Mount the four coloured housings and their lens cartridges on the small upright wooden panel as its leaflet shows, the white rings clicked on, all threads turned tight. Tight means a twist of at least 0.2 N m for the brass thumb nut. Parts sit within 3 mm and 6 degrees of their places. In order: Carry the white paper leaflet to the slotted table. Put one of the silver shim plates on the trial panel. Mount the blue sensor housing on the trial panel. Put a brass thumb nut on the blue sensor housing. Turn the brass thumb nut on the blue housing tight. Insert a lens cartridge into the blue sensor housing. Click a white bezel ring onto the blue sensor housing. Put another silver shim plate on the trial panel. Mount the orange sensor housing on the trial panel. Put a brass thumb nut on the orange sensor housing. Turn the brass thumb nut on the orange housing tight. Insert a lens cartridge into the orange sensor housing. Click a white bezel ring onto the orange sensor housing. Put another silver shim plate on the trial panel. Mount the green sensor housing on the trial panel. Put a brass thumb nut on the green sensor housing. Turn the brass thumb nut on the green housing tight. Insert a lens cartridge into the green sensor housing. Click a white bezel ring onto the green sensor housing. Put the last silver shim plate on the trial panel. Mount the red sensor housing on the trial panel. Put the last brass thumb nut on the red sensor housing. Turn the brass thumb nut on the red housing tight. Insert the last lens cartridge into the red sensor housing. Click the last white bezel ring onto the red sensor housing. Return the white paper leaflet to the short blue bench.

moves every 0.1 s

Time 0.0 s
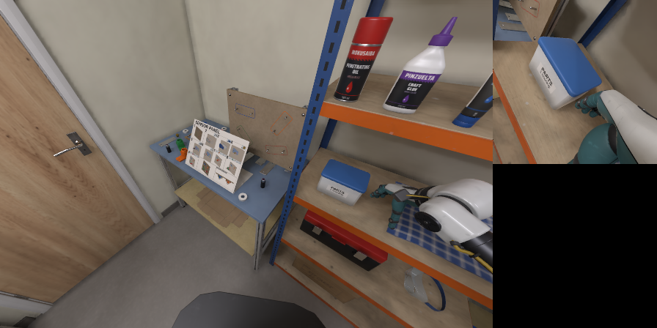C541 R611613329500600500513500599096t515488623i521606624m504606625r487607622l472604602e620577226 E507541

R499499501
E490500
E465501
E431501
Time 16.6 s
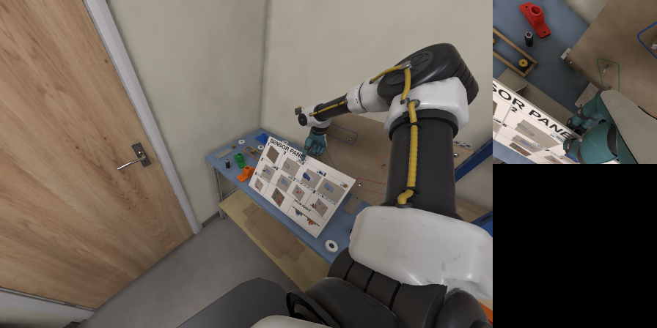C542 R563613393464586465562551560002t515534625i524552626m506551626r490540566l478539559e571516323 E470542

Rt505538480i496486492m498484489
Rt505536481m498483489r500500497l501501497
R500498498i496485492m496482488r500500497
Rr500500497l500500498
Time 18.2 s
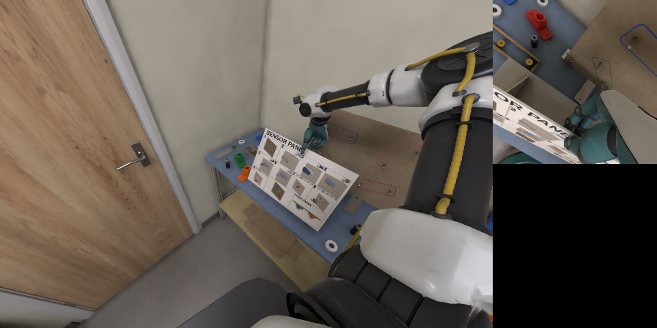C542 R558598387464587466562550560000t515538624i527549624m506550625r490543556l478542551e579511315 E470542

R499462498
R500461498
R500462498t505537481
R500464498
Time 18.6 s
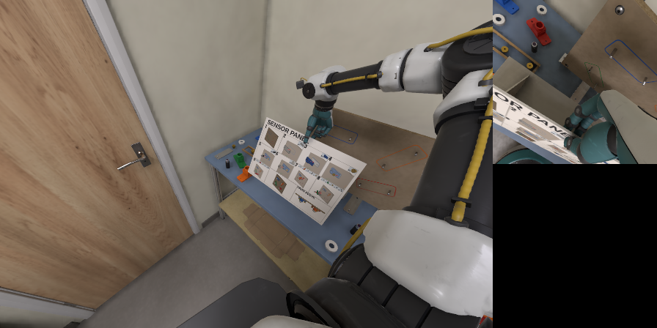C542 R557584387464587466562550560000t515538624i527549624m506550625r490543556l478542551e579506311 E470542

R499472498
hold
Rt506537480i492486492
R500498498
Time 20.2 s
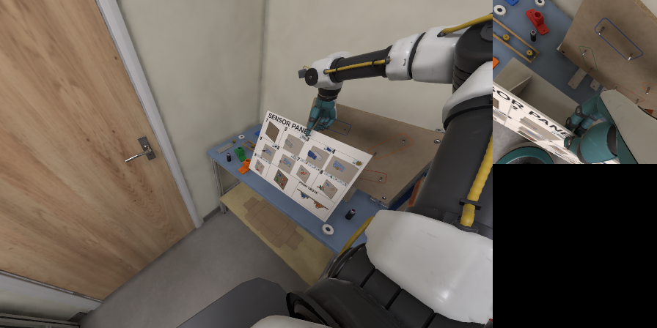C542 R557578387463586465562550560000t515538624i526550624m506550625r490543556l478542551e578503309 E470542

B462539492
B459542492
B457543492
B455545491
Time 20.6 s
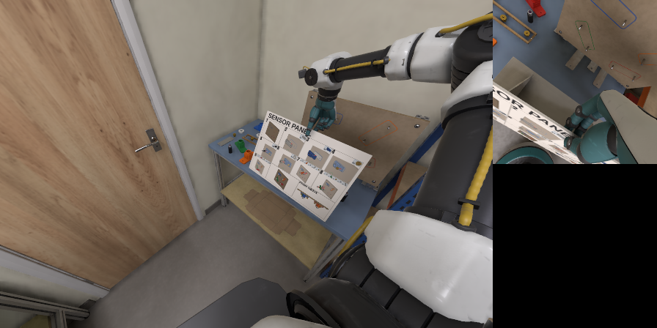C542 R557578387463586465562550560000t515538624i526550624m506550625r490543556l478542551e578503309 E470542

B455546491
B455546491
B455545491
B456544491
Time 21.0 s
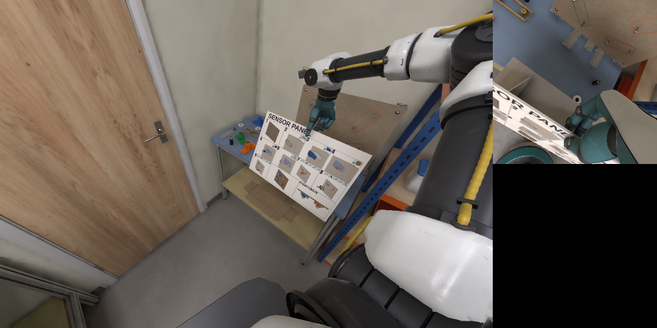C542 R557578387463586465562550560000t515538624i526550624m506550625r490543556l478542551e578503310 E470542

B457543491
B460540492
B463537493
B466534493
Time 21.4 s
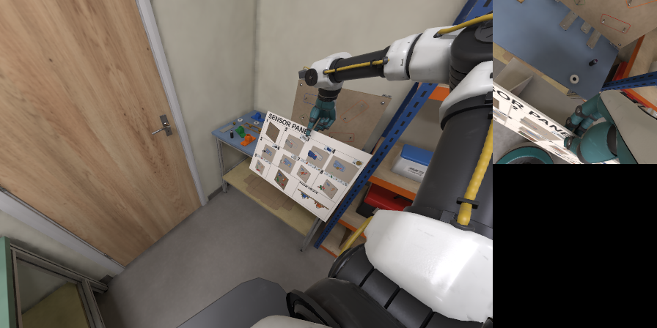C542 R558578388463586466562550560000t515538624i526550624m506550625r490543556l478542551e578503311 E470542

B470530494
B475526495
B480521496
B485516496
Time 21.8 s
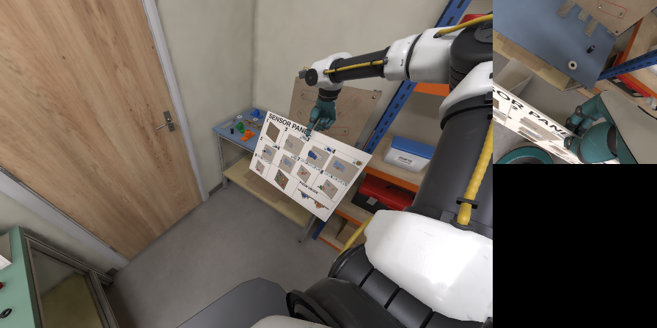C542 R558578388463586466562550561000t515538624i526550624m506550625r490543556l478542551e578503311 E470542

B490510498
Ri493484492 B495505499
B498501498
B498499493
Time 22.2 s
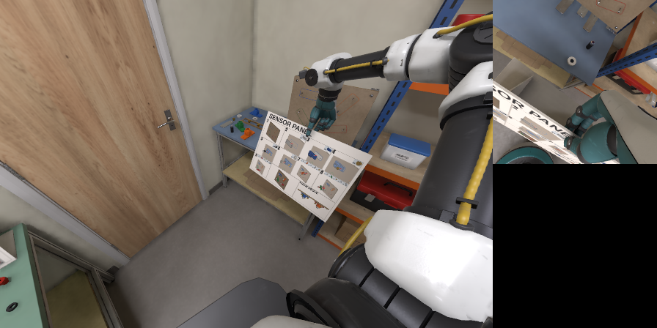C542 R558578388463586465562550560000t515538624i524550624m506550625r490543556l478542551e578503311 E470542

B497499486
B495500479
B493500472
B492499466
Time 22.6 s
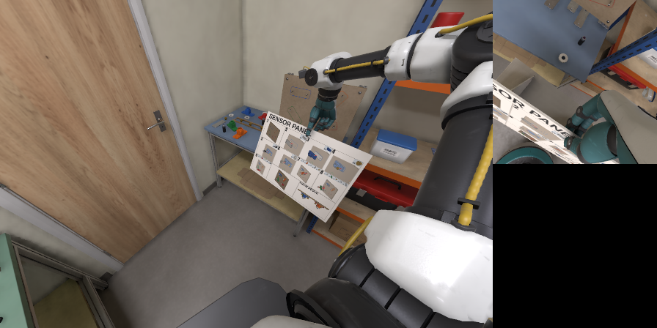C542 R558578387463586465562550560000t515538624i524550624m506550625r490543556l478542551e578503309 E470542

B490499459
B489499453
B488499447
B487499443
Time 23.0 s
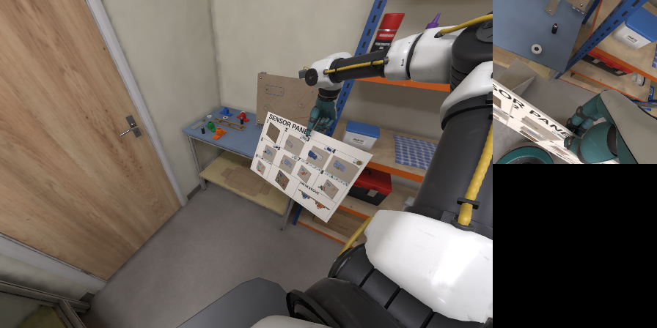C542 R558578387463586465562551560000t515538624i524550624m506550625r490543556l478542551e578503310 E470542

B485499437
Rt506538479i495485492 B483499432
B483499428
B482499425
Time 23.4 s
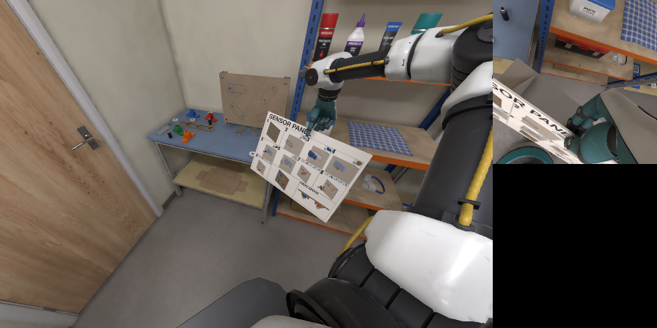C542 R558578387463586465562550560000t515538624i523550624m506550625r490543556l478542551e578503310 E470542

B481499420
B481499419
B480499417
B480499415
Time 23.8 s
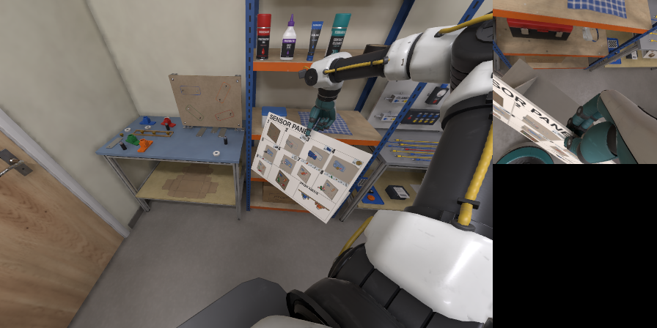C542 R557578387463586465562551560000t515538624i523551624m506550625r490543556l478542551e578503310 E470542

B479499413
B479499414
B479499412
B480500413
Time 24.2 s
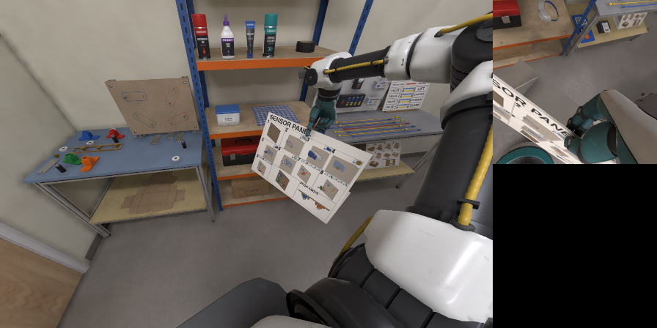C542 R557578387463586465562551560000t515538624i523551624m506550625r490543556l478542551e578503310 E470542

B480500414
B480499416
B480499418
B481499420
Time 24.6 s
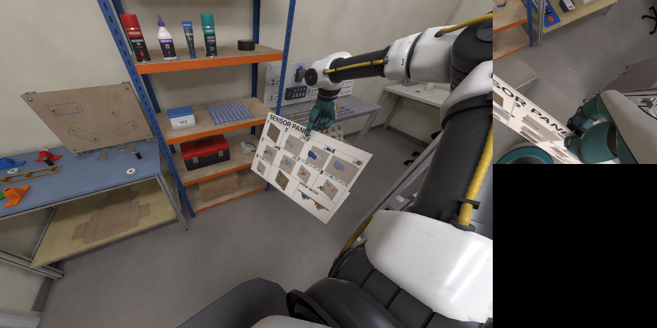C542 R557578387463586465562550560000t515538624i523551624m506550625r490543556l478542551e578503310 E470542

B482499425
B483499428
B484499432
B485499436
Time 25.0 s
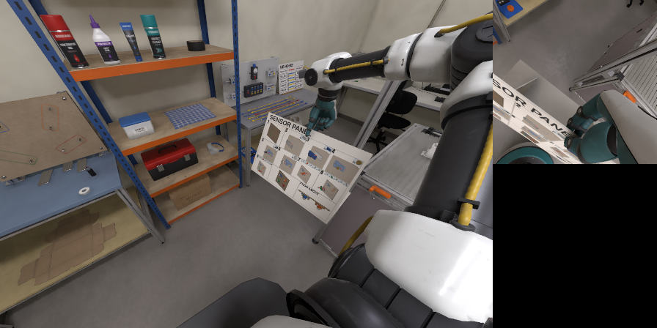C542 R557578387463586465562551560000t515538624i523551624m506550625r490543556l478542551e577503310 E470542

B486499441
B487499447
B489499453
B490499459
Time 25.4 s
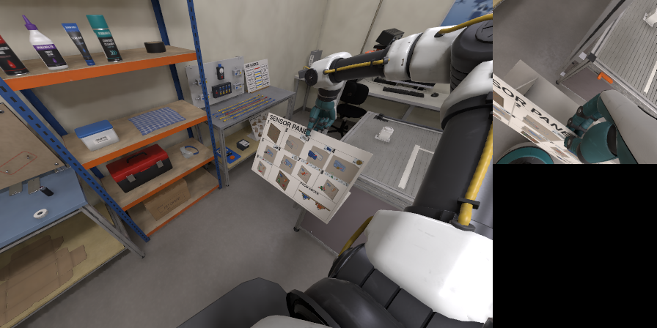C542 R557578387463586465562550560000t515538624i523551624m506550625r490543556l478542551e578503310 E470542

B492500465
B493500472
B495500478
Rt505537480i496485493 B497499485
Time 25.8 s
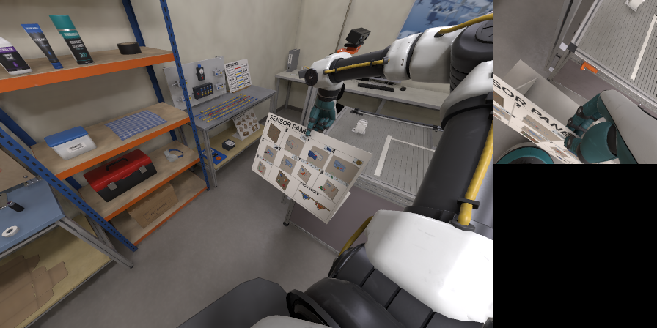C542 R557578387463586465562550560000t515538624i523551624m506550625r490543556l478542551e578503310 E470542

B498499492
hold
Rt505538479i494485492
hold
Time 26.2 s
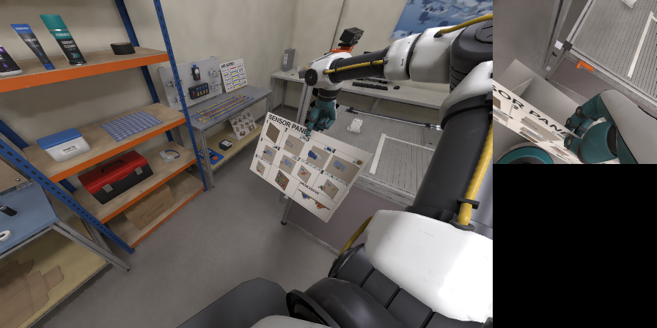C542 R557578387463586465562551560000t515538624i525550625m506550625r490543556l478542551e578503310 E470542

hold
hold
hold
hold
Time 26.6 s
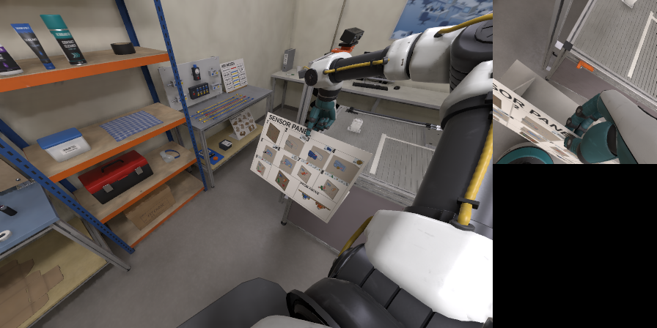C542 R558578387463586465562550560000t515538624i525550624m506550625r490543556l478542551e578503310 E470542

B500499500
B498496500
B496491500
B494485500
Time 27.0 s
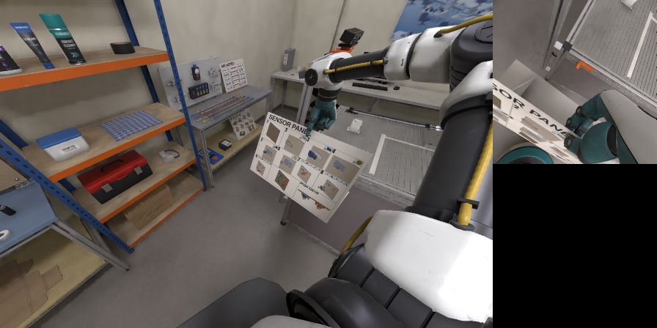C542 R558578387464586465562550560000t515538624i525550624m506550625r490543556l478542551e579503310 E470542

B492481499
B490477499
B489473499
B488469499
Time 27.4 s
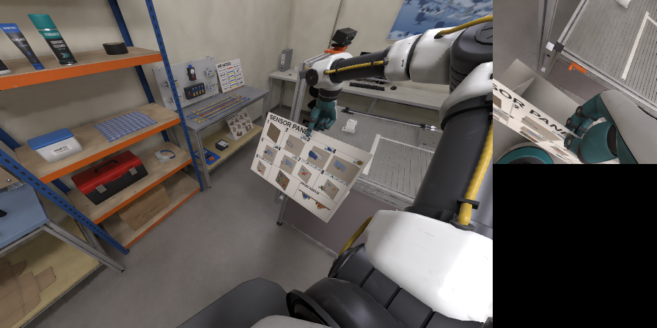C542 R558578387463586465562550560000t515538624i525550624m506550625r490543556l478542551e579503310 E470542

B486466499
B485464500
B484463500
B484462499
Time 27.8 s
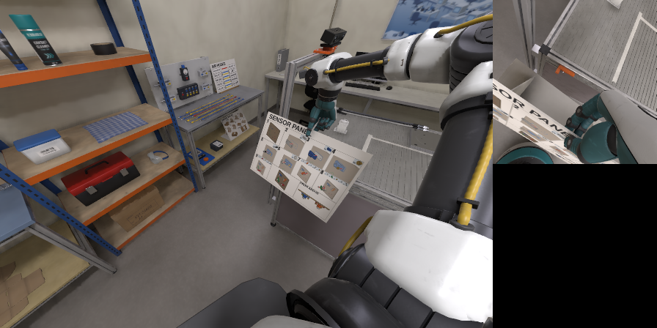C542 R558578387463586465562550560000t515538624i525550624m506550625r490543556l478542551e580503310 E470542

B484460499
B484460499
B484462499
B485464499
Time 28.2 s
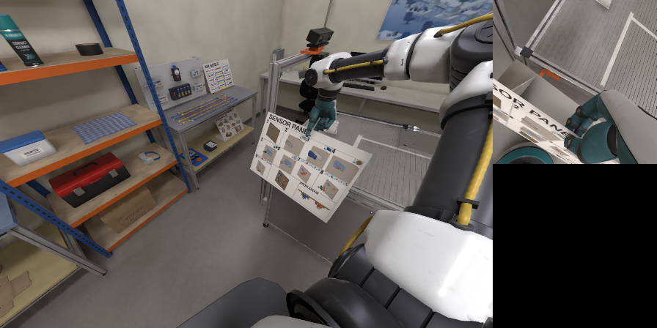C542 R558578387463586465562551560000t515538624i525550624m506550625r490543556l478542551e578503310 E470542

B486467499
B487468499
B488471499
B490476500
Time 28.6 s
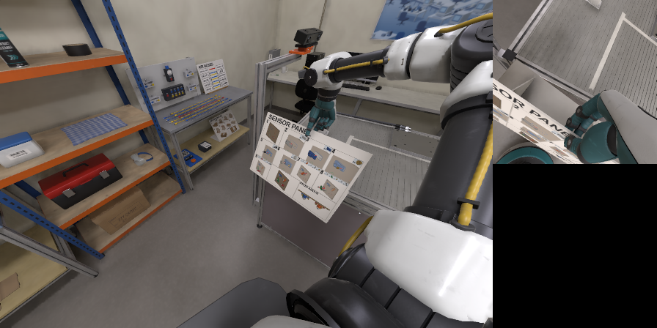C542 R557578387463586465562550560000t515538624i525550624m506550625r490543556l478542551e579503310 E470542

B492480500
B494484500
B496489499
B497495500
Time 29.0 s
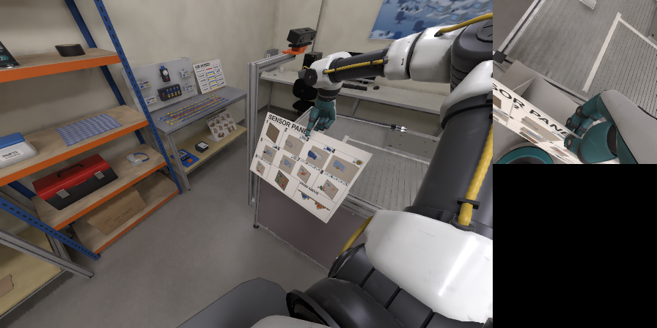C542 R557578387463586465562550560000t515538624i525550624m506550625r490543556l478542551e577503310 E470542

B499498500
B499496501
B499492502
B497487504
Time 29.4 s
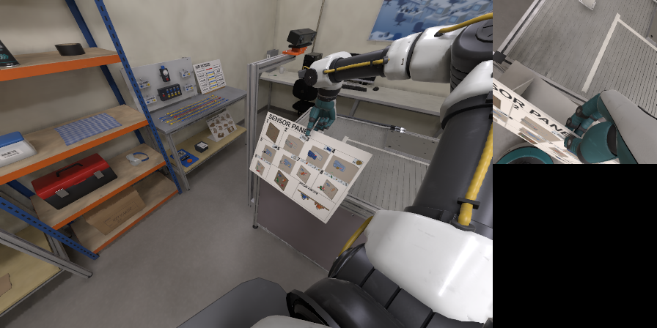C542 R558577387464587465562550561000t515538624i525550624m506550625r490543556l478542551e579503310 E470542

B496482505
B496477506
B495474507
B494471508
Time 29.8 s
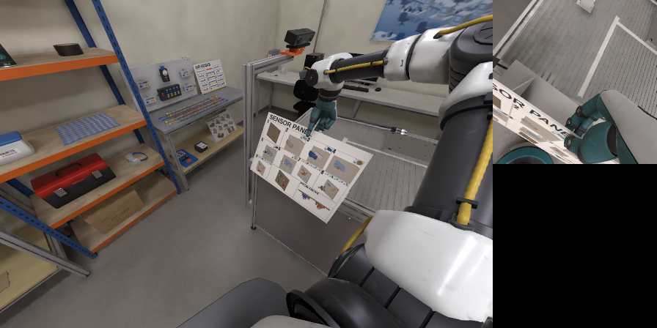C542 R558578388463586465562551560000t515538624i525550624m506550625r490543556l478542551e578503310 E470542

B494467509
B493464510
B493462511
B492460511
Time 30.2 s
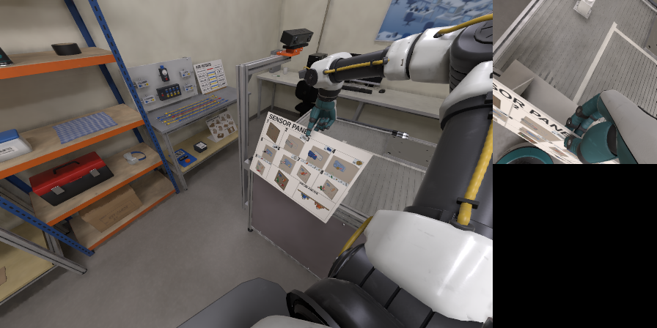C542 R558578387463586465562550560000t515538624i525550624m506550625r490543556l478542551e578503310 E470542

B492457511
B491456512
B492456512
B492456512
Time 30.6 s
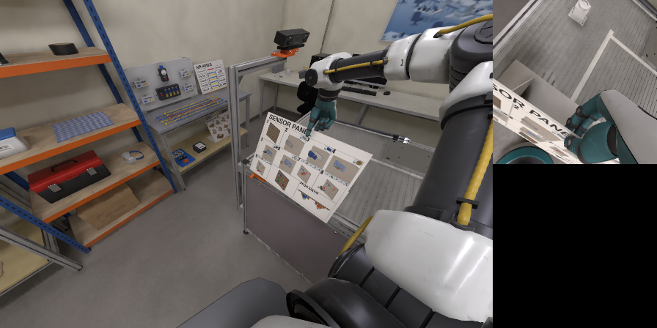C542 R558578387463586465562551560000t515538624i525550624m506550625r490543556l478542551e578503310 E470542

B492456512
B492457512
B492459512
B492460511
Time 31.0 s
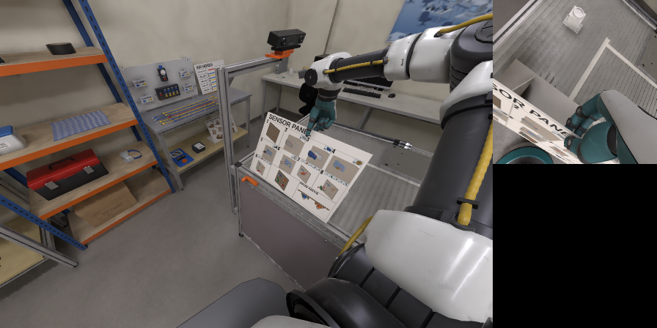C542 R557578387463586465562550560000t515538624i525550624m506550625r490543556l478542551e578503310 E470542

B493463510
B493465509
B494468509
B494472508
